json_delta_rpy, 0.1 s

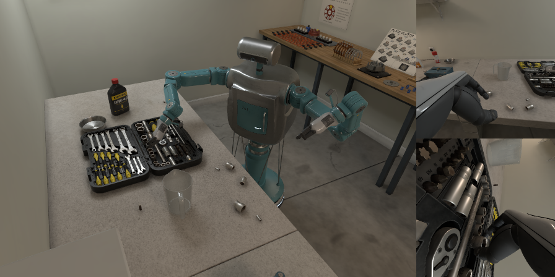R 700 -299 907, 35 -57 -75, 87 50 2, 13, tips 16 27 124, 15 65 125, 7 45 62. L 519 394 1143, -6 -61 -79, -100 9 0, 17, tips 15 -24 124, 15 -70 126, 7 -43 74. Base. Camera 1537 647 1807, -67 -47 -57, -57 82 1

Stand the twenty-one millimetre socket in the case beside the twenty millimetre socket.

{"right": {"grip": 0.00}, "left": {"grip": 0.17}}
